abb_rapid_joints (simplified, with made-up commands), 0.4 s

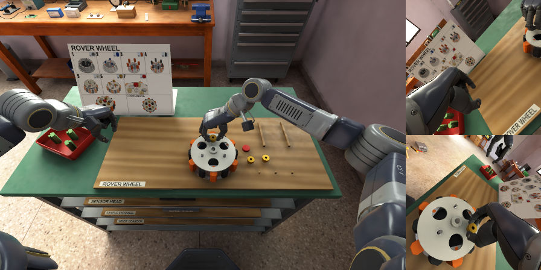R joints 30 72 -87 73 100 -63 -51, 516 -37 96, -1 0 -100, 5 100 0, 17, tips 15 31 124, 23 62 125, 6 64 125, -10 40 62, -21 40 56. L joints 79 82 -89 109 72 -57 17, 474 297 173, 0 0 -100, -96 26 0, 17, tips 15 -25 124, 15 -69 126, 6 -43 74, -10 -40 66, -21 -39 59. Torso joints 603. Base. Head 0 52. Camera 109 1 637, 61 0 -79, 0 -100 0
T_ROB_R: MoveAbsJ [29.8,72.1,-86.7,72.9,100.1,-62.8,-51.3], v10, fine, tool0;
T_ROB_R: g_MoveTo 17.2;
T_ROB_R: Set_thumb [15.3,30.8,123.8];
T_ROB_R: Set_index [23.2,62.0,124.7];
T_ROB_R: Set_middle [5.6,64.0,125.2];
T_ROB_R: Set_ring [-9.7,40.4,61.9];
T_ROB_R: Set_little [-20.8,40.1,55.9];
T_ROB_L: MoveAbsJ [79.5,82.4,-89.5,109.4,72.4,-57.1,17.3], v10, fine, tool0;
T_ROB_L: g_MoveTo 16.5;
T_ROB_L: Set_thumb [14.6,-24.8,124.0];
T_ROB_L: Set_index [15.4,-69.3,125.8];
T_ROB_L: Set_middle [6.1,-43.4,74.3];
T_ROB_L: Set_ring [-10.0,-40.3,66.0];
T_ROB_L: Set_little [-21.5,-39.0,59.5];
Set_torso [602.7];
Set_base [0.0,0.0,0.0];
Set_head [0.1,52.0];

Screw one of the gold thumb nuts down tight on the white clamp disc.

T_ROB_R: MoveAbsJ [35.5,73.9,-94.5,90.0,70.5,-49.0,5.7], v200, fine, tool0;
T_ROB_R: g_MoveTo 2.2;
T_ROB_R: Set_thumb [17.2,49.7,117.3];
T_ROB_R: Set_index [21.7,51.5,120.9];
T_ROB_R: Set_middle [5.4,49.7,119.4];
T_ROB_R: Set_ring [-9.6,40.8,57.6];
T_ROB_R: Set_little [-20.9,40.5,52.9];
T_ROB_L: MoveAbsJ [79.3,82.4,-89.5,109.4,72.3,-57.2,17.4], v10, fine, tool0;
T_ROB_L: g_MoveTo 16.8;
T_ROB_L: Set_thumb [14.5,-24.9,124.0];
T_ROB_L: Set_index [15.3,-69.0,125.7];
T_ROB_L: Set_middle [6.0,-43.5,74.6];
T_ROB_L: Set_ring [-10.1,-40.5,66.0];
T_ROB_L: Set_little [-21.3,-39.1,60.0];
Set_base [0.1,0.0,0.0];
Set_head [0.2,52.0];
